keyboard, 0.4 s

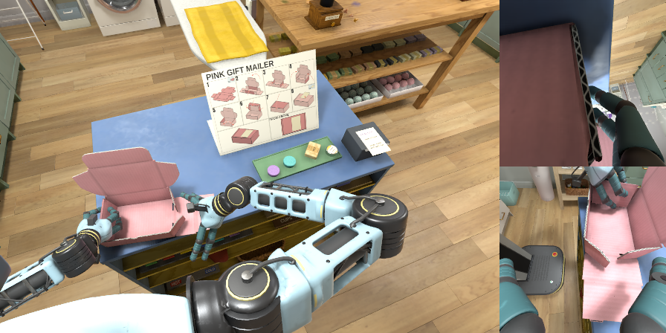R -157 743 291, -68 72 -12, -26 -8 96, 112, tips 18 -93 114, 19 93 114, -19 95 113, -19 -95 112. L -428 787 341, -14 64 75, -99 -13 -7, 24, tips 19 12 131, 19 -28 135, -19 -7 131, -19 19 132. Base. Camera 1627, 2 83 56, 100 -2 0

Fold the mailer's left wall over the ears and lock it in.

R> d8 f13 w8 k3 e7 j3 L> x3
